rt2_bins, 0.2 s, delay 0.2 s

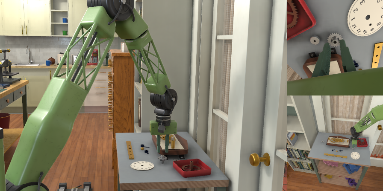R 697 -13 48, 0 0 -100, -77 64 0, 23. Base. Camera -353 -889 526, 72 68 -16, 69 -72 1

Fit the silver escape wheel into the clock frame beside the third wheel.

0 128 128 125 128 128 128 198 128 128 128
